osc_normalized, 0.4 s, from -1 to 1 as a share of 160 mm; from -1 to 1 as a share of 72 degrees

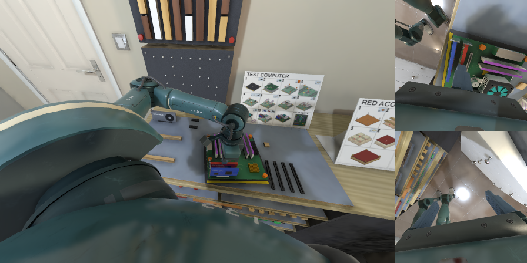R 362 -380 216, 0 0 -100, 0 -100 0, 110. L 359 192 113, 0 0 -100, 69 72 0, 0. Base. Head 46 44. Camera 86 59 547, 50 51 -70, 72 -69 0

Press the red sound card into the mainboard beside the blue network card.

[0.000, 0.000, 0.000, 0.000, 0.000, 0.000, -1.00, -0.009, 0.000, -0.087, 0.000, 0.000, 0.000, 1.00, 0.000, 0.000, 0.000, 0.000, 0.000]
